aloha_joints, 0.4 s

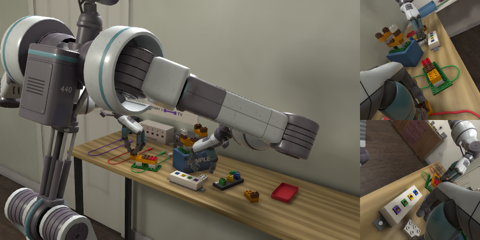R joints 73 54 -83 107 93 -48 -66, 574 -134 848, 21 3 -98, -24 97 -2, 43, tips 21 26 153, 30 90 154, 6 90 154. L joints 41 59 -45 105 85 -54 -44, 567 258 828, 0 -2 -100, -34 94 -2, 11, tips 21 -42 153, 29 -72 155, 6 -73 154. Torso joints 530. Base. Camera -745 -894 1547, 79 53 -31, 57 -82 5
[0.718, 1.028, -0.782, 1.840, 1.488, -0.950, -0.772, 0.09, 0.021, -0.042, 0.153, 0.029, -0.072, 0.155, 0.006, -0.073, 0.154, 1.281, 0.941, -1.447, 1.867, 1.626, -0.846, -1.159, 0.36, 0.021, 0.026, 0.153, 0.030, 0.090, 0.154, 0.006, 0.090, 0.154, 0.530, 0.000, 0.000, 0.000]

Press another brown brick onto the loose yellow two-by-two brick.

[0.720, 1.031, -0.780, 1.844, 1.489, -0.952, -0.769, 0.00, 0.023, -0.056, 0.148, 0.029, -0.062, 0.152, 0.006, -0.069, 0.153, 1.281, 0.941, -1.447, 1.868, 1.626, -0.846, -1.159, 0.37, 0.021, 0.026, 0.153, 0.030, 0.090, 0.155, 0.006, 0.089, 0.154, 0.530, 0.000, 0.000, 0.000]
